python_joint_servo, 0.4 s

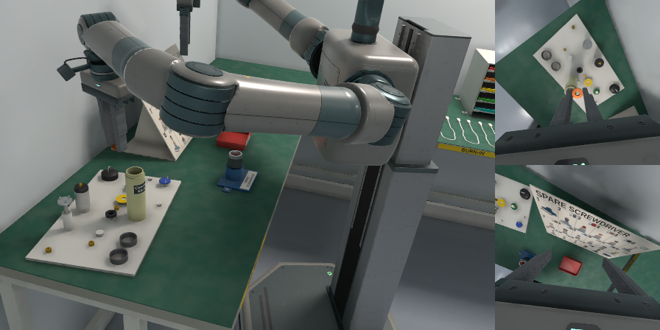R joints 117 60 -90 109 -69 107 -127, 507 -362 327, 0 0 -100, 0 -100 0, 128. L joints 103 30 -93 89 -74 92 -72, 638 140 222, -5 -7 -100, 75 -66 0, 26. Torso joints 611. Camera 440 1066 701, -10 -87 -49, -99 7 8
right.servo_j([2.038, 1.050, -1.563, 1.911, -1.204, 1.875, -2.222])
right.gripper.move(0.128)
left.servo_j([1.804, 0.531, -1.627, 1.557, -1.295, 1.604, -1.258])
left.gripper.move(0.026)
torso.move(0.611)

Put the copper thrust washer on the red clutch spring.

right.servo_j([2.036, 1.051, -1.564, 1.913, -1.206, 1.873, -2.222])
left.servo_j([1.816, 0.490, -1.617, 1.849, -1.271, 1.520, -0.935])
left.gripper.move(0.022)
torso.move(0.612)
